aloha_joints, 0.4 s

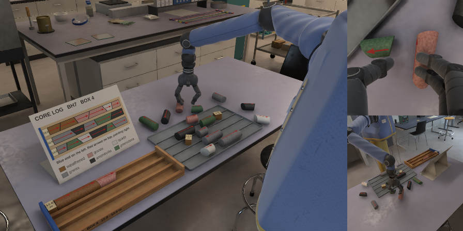R joints 89 61 -112 71 -68 7 77, 774 -709 59, 0 0 -100, 91 41 0, 40, tips 0 -33 177, 15 30 178, -15 30 177. Torso joints 742. Base. Camera 101 650 857, 42 -75 -51, -87 -49 0
[1.554, 1.070, -1.961, 1.231, -1.178, 0.118, 1.336, 0.26, 0.000, -0.033, 0.177, 0.015, 0.030, 0.178, -0.015, 0.030, 0.177, 0.742, 0.000, 0.000, 0.000]

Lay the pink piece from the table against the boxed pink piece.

[1.551, 1.046, -1.960, 1.210, -1.183, 0.116, 1.339, 0.29, 0.000, -0.033, 0.177, 0.015, 0.034, 0.178, -0.015, 0.033, 0.178, 0.741, 0.000, 0.000, 0.000]
